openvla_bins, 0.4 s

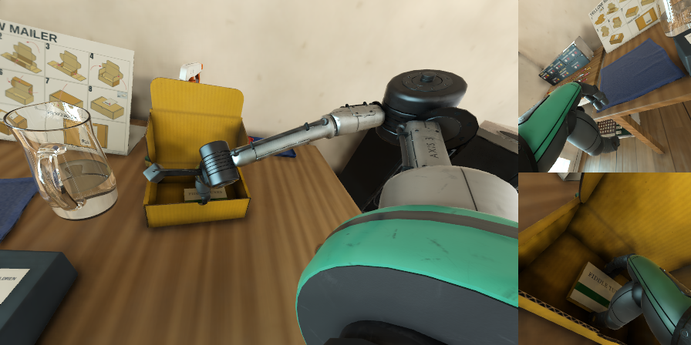R -145 66 509, -17 75 64, -30 -66 70, 65, tips 14 6 124, 24 86 125, 7 87 126, -10 43 56, -22 42 51. L -521 202 -14, -34 58 74, 37 80 -46, 57, tips 15 -11 124, 24 -83 125, 6 -83 125, -10 -41 66, -21 -39 60. Base. Head -49 26. Camera 1156, 23 -77 -60

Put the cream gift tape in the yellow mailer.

136 100 106 128 128 128 183 127 117 128 128 135 128 128 133 128 128 128 128 128 128 128 128 128 128 128 128 128 152 128 128 128 128 128 128 128 128 128 128 128 128 128 128 128 128 128 128 128 128
